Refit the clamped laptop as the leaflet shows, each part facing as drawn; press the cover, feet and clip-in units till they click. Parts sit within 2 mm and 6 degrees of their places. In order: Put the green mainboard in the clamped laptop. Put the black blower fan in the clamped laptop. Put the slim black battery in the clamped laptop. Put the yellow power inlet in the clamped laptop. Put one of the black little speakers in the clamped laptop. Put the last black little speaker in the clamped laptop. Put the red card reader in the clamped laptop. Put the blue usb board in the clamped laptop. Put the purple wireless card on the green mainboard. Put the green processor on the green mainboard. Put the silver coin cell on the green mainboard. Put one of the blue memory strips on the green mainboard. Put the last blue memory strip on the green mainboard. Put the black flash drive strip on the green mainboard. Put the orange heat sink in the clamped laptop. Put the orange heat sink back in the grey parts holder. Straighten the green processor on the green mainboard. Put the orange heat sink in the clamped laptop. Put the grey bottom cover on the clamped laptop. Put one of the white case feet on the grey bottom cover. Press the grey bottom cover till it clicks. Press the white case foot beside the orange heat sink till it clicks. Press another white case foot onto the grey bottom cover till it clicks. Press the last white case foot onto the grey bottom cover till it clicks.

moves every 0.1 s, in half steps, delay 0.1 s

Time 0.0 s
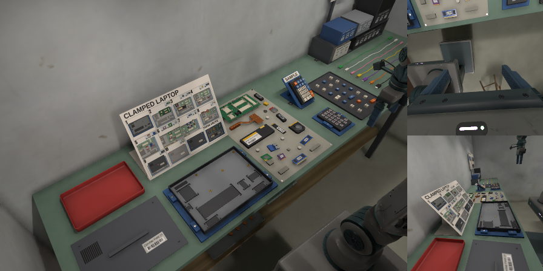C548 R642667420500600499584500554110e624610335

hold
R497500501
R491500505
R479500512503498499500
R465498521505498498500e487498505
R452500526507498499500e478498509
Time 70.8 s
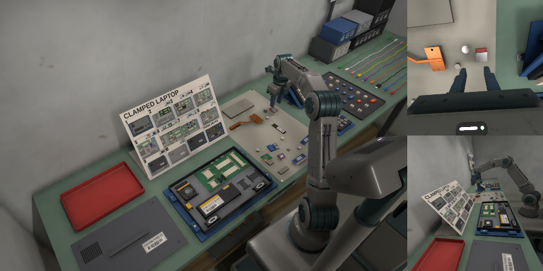C548 R583732517501600499581500558036e594658430

R504526515
R500512504
hold
R500500500
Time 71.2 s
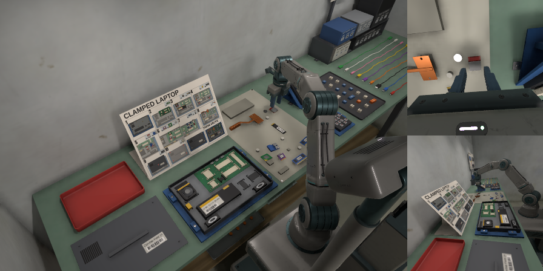C548 R584737520501600499581500558036e594663435

hold
hold
R498512499
R498522499
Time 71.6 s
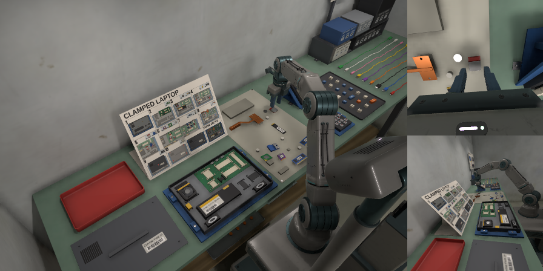C548 R584737520501600500581499558036e594663435

R501530498
R501532498
R501528498
R500522500
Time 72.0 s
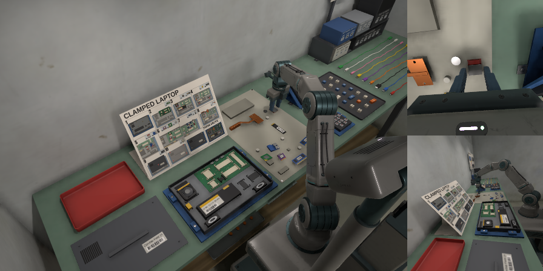C548 R584743520501600500581500558036e594664436

R500512500
R500504500
hold
R500498500502500501464
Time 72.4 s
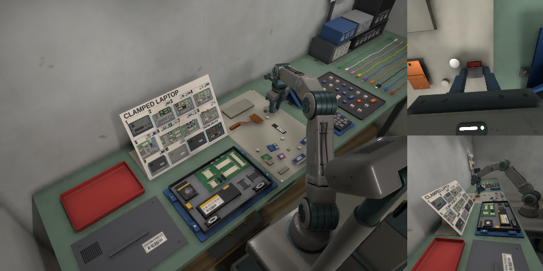C548 R584745520501600500581499558036e594664436

hold
hold
hold
R500498500
R500486500
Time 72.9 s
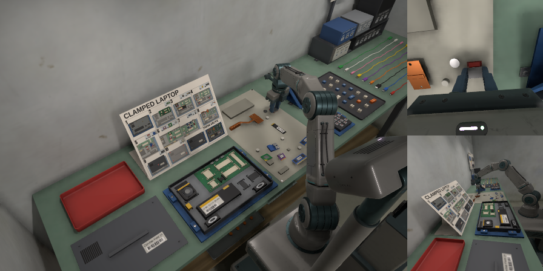C548 R584745520501600500581499558029e594664436

R499468497
R495446491
R490434480
R479444452
